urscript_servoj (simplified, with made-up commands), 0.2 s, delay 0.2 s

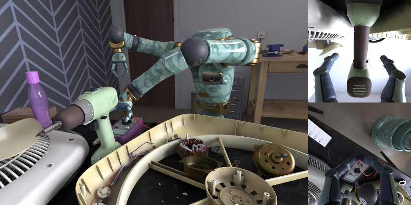R joints 123 58 -100 106 105 -96 -112, 399 -215 197, 0 0 -100, -94 33 1, 14, tips 0 -12 96, 0 12 97. L joints 107 -3 -129 74 -140 91 -145, 575 41 120, 80 54 -25, -56 83 1, 70, tips 0 41 97, 0 -40 97. Torso joints 258. Camera 787 506 323, -59 -75 -31, -77 63 -5
right: servoj([2.1414, 1.0049, -1.7486, 1.8541, 1.8411, -1.6817, -1.9572])
right: rq_move(213)
right: set_thumb([0.000, -0.012, 0.096])
right: set_index([0.000, 0.012, 0.097])
left: servoj([1.8682, -0.0439, -2.2437, 1.2908, -2.4434, 1.5799, -2.5342])
left: rq_move(41)
left: set_thumb([0.000, 0.041, 0.097])
left: set_index([0.000, -0.040, 0.097])
set_torso([0.258])

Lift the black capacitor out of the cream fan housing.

right: rq_move(212)
left: servoj([1.9009, -0.0044, -2.1761, 1.3422, -2.3623, 1.5964, -2.5356])
left: rq_move(76)
left: set_thumb([0.000, 0.033, 0.097])
left: set_index([0.000, -0.031, 0.097])
